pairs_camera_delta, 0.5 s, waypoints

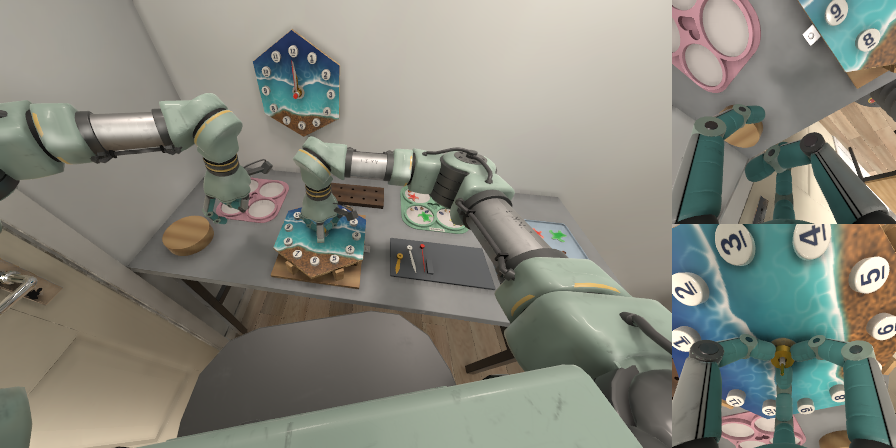R -41 24 639, 0 65 76, -85 40 -35, 17, tips 0 -18 132, 14 8 132, -14 8 132. L -248 -26 559, -18 58 79, 91 40 -9, 46, tips 0 -29 102, 28 -16 147, -28 -16 147. Base. Camera 559, 0 -65 -76

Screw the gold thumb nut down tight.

R: position x=+0 y=-1 z=+0 rotation rx=-0.1 ry=+35.5 rz=+41.2 grip=-15 thumb thumb_x=+0 thumb_y=+6 thumb_z=-3 index index_x=-7 index_y=-4 index_z=-4 middle middle_x=+6 middle_y=-7 middle_z=-5 | L: position x=+0 y=+0 z=+0 thumb thumb_x=+0 thumb_y=+0 thumb_z=+0 index index_x=+0 index_y=+0 index_z=+0 middle middle_x=+0 middle_y=-1 middle_z=+0 | base forward=+0 left=+0 turn_left=+0.0
